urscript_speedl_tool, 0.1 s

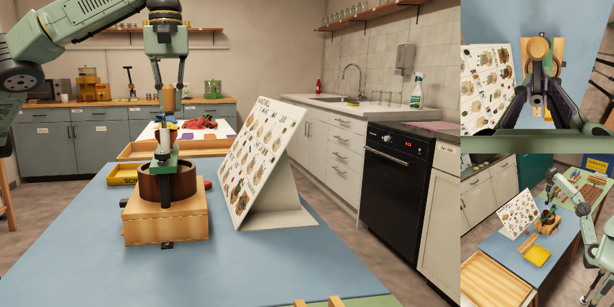R -124 57 658, 0 100 0, -99 0 -13, 15. Base. Camera 337, 0 25 97, 100 1 0

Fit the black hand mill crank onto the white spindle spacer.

speedl(in_tool([0.027, 0.056, 0.012, 0.00, 0.00, 0.00]), a=5)
rq_move(254)
set_base([0.000, 0.000, 0.00])
